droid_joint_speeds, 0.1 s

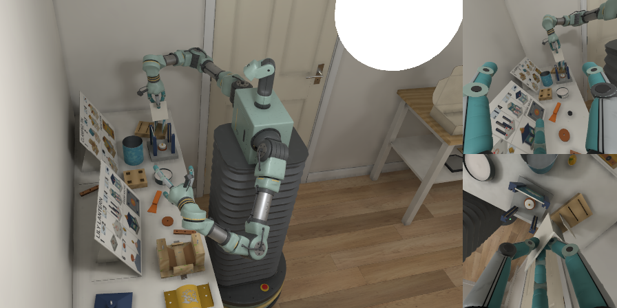R joints 92 72 -80 106 -133 135 -104, 402 -428 268, -11 -1 -99, -2 -100 1, 0, tips 0 -9 147, 6 5 146, -6 5 146. L joints 25 44 4 110 -83 89 -149, 441 204 368, 17 -98 -7, -96 -18 22, 142, tips 0 82 147, 71 -41 147, -71 -41 147. Torso joints 458. Base. Camera 625 1348 1491, -26 -72 -65, -96 27 9

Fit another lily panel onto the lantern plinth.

[-0.04, 0.00, 0.01, 0.02, 0.02, -0.04, 0.05, 0.99, 0.000, 0.000, 0.000, 0.000, 0.000, 0.000, 0.000, 0.000, 0.000, 0.00, 0.00, 0.00, 0.00, 0.00, 0.00, 0.00, 0.00, 0.000, 0.000, 0.000, 0.000, 0.000, 0.000, 0.000, 0.000, 0.000, 0.000, 0.000, 0.000, 0.00]
